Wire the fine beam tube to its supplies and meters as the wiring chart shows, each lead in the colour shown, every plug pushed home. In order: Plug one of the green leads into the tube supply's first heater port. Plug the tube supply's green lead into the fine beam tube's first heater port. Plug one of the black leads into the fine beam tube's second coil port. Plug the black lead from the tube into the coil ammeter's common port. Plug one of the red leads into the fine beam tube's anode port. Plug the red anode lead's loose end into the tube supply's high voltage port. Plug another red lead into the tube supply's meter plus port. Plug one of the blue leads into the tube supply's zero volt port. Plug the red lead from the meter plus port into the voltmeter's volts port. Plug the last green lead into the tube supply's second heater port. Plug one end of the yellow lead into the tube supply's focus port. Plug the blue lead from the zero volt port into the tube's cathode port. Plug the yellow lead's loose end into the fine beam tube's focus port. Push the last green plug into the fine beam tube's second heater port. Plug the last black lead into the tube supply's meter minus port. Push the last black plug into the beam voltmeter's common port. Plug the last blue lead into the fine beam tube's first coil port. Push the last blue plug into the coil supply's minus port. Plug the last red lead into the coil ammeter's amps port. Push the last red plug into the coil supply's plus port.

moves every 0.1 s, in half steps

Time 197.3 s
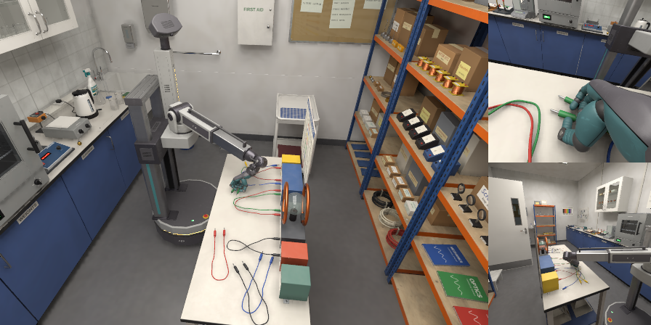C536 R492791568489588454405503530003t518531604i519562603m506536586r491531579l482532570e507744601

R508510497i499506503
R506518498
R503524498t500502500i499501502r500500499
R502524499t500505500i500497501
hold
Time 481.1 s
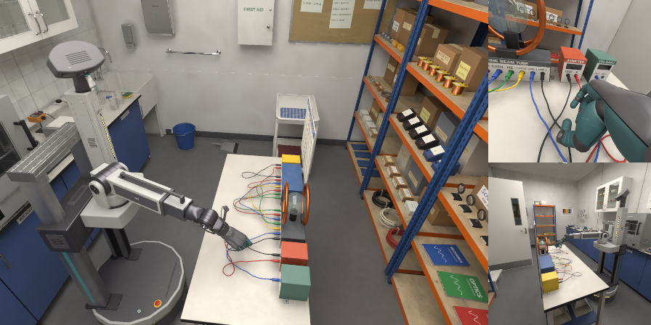C536 R502775463525590535582499443010t518528604i518568606m507536587r491532578l481532570e443730469

R442502539499436503500
R442502539499436503500
R442502542501438502500
R442512542501450502500
R443524541501464502500
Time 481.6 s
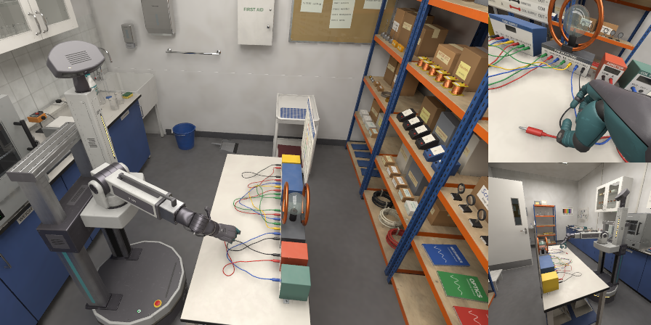C536 R484777476502591540600499497010t518528604i518568606m507536587r491532578l481532570e434731464

R457526533501480502500
R472522520
R487512509
hold
hold
hold
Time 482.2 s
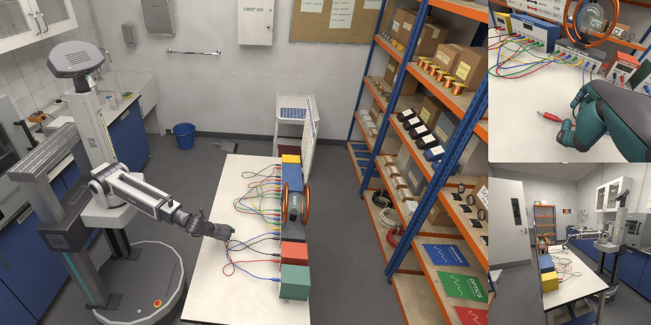C536 R478781480499591541600500503010t518528604i518568606m507536587r491532578l481532570e429734467

hold
R502512511503498501500t500502500
R502524525507494503500t500504499i500496498m500500499r500499499l501500500
R502536532509492506500t500501500i500498500m499500500r500499500
R502540532509492506500t500501499i500498499
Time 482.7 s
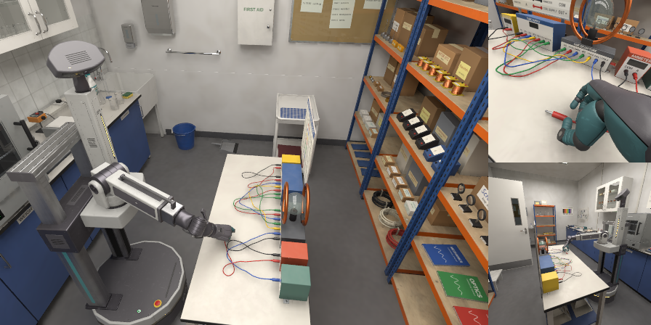C536 R478786485494589545600503507006t518530604i518565605m506536586r491531578l482532570e431738468

R501538521t500505498i501495498m500499498r500499497l501500498
R500532507t499500500i500499500m500500501r500500499l500500501
R501526502t500502500i501496499m500500499r500500498l501500500
R501522502t500498501i500502501m500501502r500501501l500501502
R500518500t500500501i500500501m500501501
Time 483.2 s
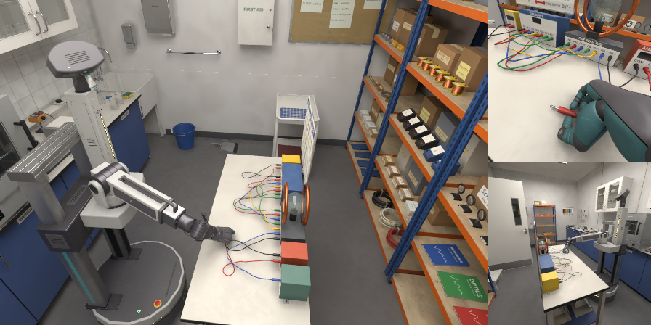C536 R478792487494589546600503508002t518532602i519562602m506536586r491531578l482532570e432744469

R500516500501500502500t500503502i500497502
Rt499503502i499498502l500500501
Rt499503502i500497502
Ri499502502
Rt499503500i500497500m500500499r500499499l501500500
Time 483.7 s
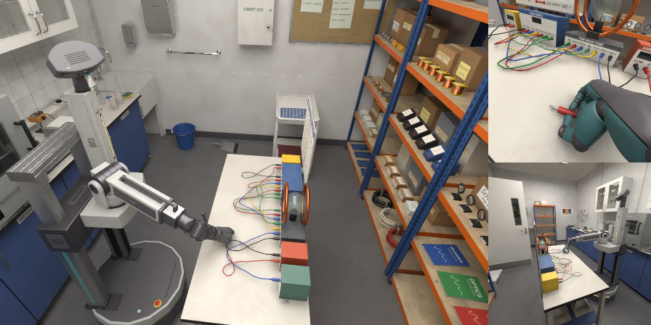C536 R477792487494589546600503508000t519535603i519559603m506536587r491531578l482532570e432744469

Rt499507497i501493497m500498496r500499496l501499497
Rt500510496i502490495l502499496
Rt500510496i502490495m500498496r500499496
Rm500498496r500499496l502500496
Rt499510496i501490495m501498496r500499496l501499496
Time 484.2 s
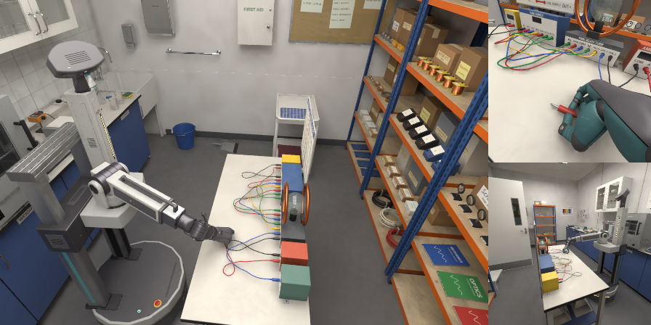C536 R478792487494589546600503509000t520537603i521558602m506534581r491530575l484531565e432744469

Rm501499496r500499496
Rm500499496r500499496l501499496
R501510502m500499496r501499496l501500496
R501492502m500499496r501499496
R502466499i499490495m500499496r501499496l500500498
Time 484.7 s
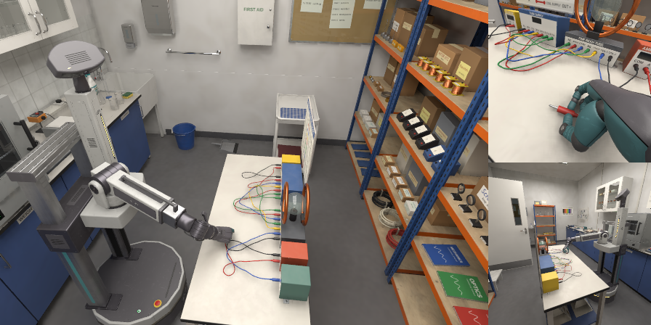C536 R478791487493588546600503509000t519537604i522557603m507532575r492529570l484530559e432744469

R506430487503506501500t499508495i498491495m500500496r500499496l500500498
R510406472501514502500t500505497i498495498r500499496
R519398452501524502500m500500497r500500496l500501499
R524400434504532502500i501494497m500501498
R530418414505544504500t500507496i501493496r500500497
